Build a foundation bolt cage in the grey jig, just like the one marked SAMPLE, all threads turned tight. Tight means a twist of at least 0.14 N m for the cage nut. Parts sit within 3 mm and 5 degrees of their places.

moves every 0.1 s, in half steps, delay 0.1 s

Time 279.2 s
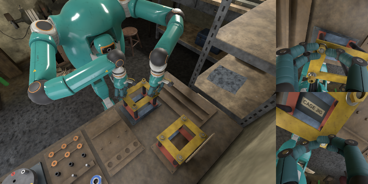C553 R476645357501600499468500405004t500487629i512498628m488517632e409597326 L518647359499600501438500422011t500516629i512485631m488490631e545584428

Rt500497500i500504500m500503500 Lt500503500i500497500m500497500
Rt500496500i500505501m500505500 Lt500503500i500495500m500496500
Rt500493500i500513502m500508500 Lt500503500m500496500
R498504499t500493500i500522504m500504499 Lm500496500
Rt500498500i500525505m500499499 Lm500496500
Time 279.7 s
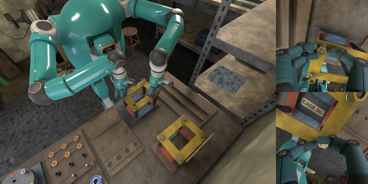C553 R476646357500600499467500405015t500481629i512502626m488523632e409598326 L519647359500600500438500422020t500520629i512481631m488486631e545585428

Ri500520503m500495499 L500500500500500500500t500499500
Ri500505501 Lt500499500i500501499m500497500
R500490500t500498500i500501500m500499500 L499492502t500502500i500498499m500495500
R500476500i500498500m500501500 L500476500
R501460498500496500500m500502500e502466497 L497460501500496500500
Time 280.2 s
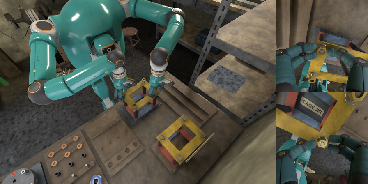C553 R476644356500600500468500405025t500479629i512522630m488520631e409597326 L519645359500600500438500422024t500521629i512480631m488480631e546584428

R502450497500490500500e503446495 L494450506500490500500
R506458494500466500500e503452495 L491458511500466500500
R507480492502430501500e504476497 L488480518500430500500e507480508
R509494489502408501500e503492499 L483496522500406500500
R510498487500400500500 L482500524500398500500
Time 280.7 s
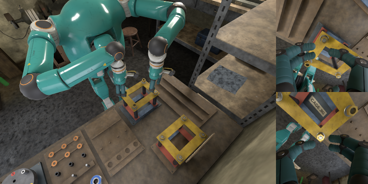C553 R477635355500600500505500400027t500477629i512521630m488522631e410588325 L516636362500600500471500404027t500522629i512479631m488479631e546578429

R510500487500398500500 L481502526502398501500
R510500487500398500500 L480502528501398503500
R510500487500398500500 L480502528499398502500
R512502486498398499500 L480502528500398500500
R511502485498400499500 L478502527502398501500
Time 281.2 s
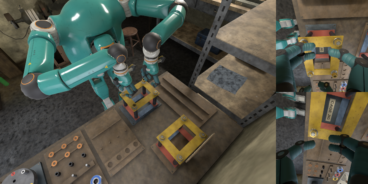C553 R480635351500600500584500446027t500477629i512521630m488522631e411587325 L511636369500600500562500421027t500522629i512479631m488479631e549577433

R510502487500400500500 L479502525501396503500
R511500485500398500500e503492502 L481502526499396502500
R511500485500398500500e503490502 L480502528500398500500
R510500487500398500500 L481500526502406501500
R510504487500398500500 L484502521501418503500
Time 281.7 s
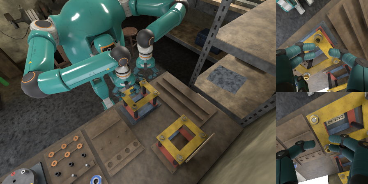C553 R483635347500600500593500538027t500477629i512521630m488522631e412586326 L505637377500600500600500506027t500522629i512479631m488479631e550576436

R511502485500398500500 L490502513500442500500
R511500488500398500500 L497500505500474500500
R511500488500398500500
R511500485498400499500 L500500500
R511500485498400499500
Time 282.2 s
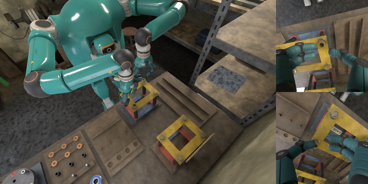C553 R486636343500600500522500598027t500477629i512521630m488522631e414586326 L504637379500600500592500539027t500522629i512479631m488479631e551575437

R510502487500398500500e506492501
R510502487500398500500e506490501
R511500485500398500500
R511500485500398500500
R510500487498398499500
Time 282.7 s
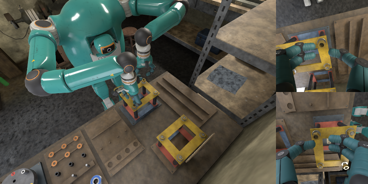C553 R489636339500600500433500574027t500477629i512521630m488522631e416585327 L504637379500600500592500539027t500522629i512479631m488479631e551575437

R509500489498404499500
R509500489500416500500
R507502492500442500500
R502500497500474500500
hold
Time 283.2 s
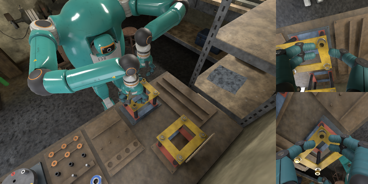C553 R491636337500600500401500511027t500477629i512521630m488522631e417585328 L504637379500600500592500539027t500522629i512479631m488479631e551575437

hold
hold
R501512498500512500500 L500508500500526500500
R501524498500522500500 L500518500500550500500
R501530498500522500500 L497524501500556500500e499508497
R502526501500518500500 L498526499501550498500
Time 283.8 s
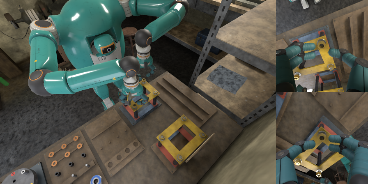C553 R491638337500600500402500518027t500477629i512521630m488522631e417586328 L504639379500600500598500521027t500522629i512479631m488479631e551577437

R502524501 L500524500501530498500
R500520500 L500522500
R500512500 L500512500
L500504500
hold
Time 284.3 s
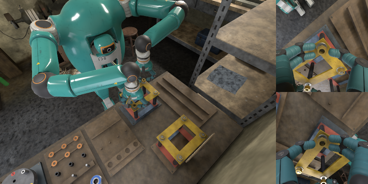C553 R491644337500600500403500526027t500477629i512521630m488522631e417590328 L503644379500600501600500497027t500522629i512479631m488479631e550579436

hold
Lt500494500i500505500m500505500
hold
Lt500495500i500505500m500505500
Lt500497500i500505500m500505500
Lt500503500i500505500m500505500
